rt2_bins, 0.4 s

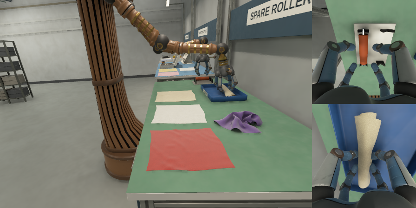R 839 -288 851, 17 0 -99, -71 69 -13, 47, tips 0 -35 179, 33 6 178, 5 32 178, -35 -4 179. L 752 123 903, 0 0 -100, 70 -71 0, 78, tips 0 49 179, 49 0 179, 0 -49 179, -49 0 179. Base. Camera 436 -1435 1186, -9 93 -34, 100 7 -7

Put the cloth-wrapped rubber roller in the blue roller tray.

0 128 128 126 128 128 128 213 128 128 128 128 128 128 128 128 128 128 128 128 128 128 128 128 128 128 153 128 128 128 128 128 128 128 128 128 128 128 128 128 128 128
